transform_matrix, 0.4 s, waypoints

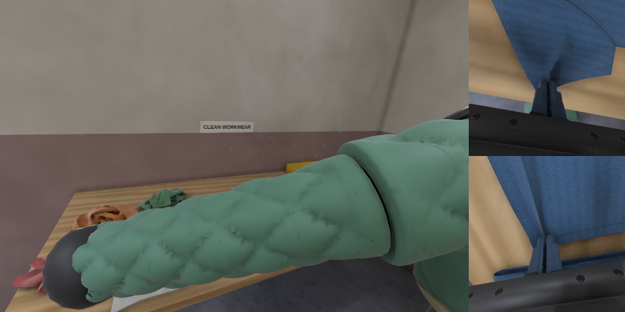R 627 -318 20, -2 0 -100, 100 0 -2, 2. L 488 186 38, 18 0 -98, 0 -100 0, 3. Base. Camera 9 594 531, 87 -40 -28, -40 -91 7
right matrix: -0.003 1.000 -0.018 0.627 1.000 0.003 0.003 -0.318 0.003 -0.018 -1.000 0.020; gripper: 0.002
left matrix: 0.984 0.001 0.180 0.488 0.001 -1.000 0.002 0.186 0.180 -0.001 -0.984 0.038; gripper: 0.003
base: 0.000 0.000 0.000

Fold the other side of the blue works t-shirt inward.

right matrix: -0.003 0.998 -0.063 0.632 1.000 0.003 0.001 -0.318 0.001 -0.063 -0.998 0.038; gripper: 0.000
left matrix: 0.997 -0.004 0.080 0.517 -0.005 -1.000 0.003 0.186 0.080 -0.003 -0.997 0.075; gripper: 0.000
